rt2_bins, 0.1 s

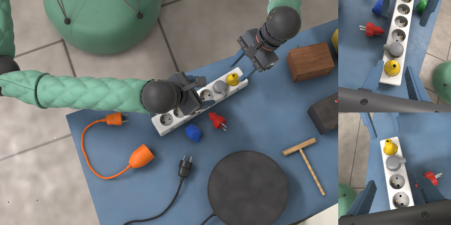R 857 110 902, -8 62 -78, 99 13 0, 71. L 840 226 901, 8 -59 -80, -99 -14 0, 40. Camera 1304 -104 2395, -28 7 -96, 39 92 -5

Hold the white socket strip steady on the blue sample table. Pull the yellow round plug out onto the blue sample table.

0 128 128 128 128 128 128 91 128 128 128 128 128 128 161
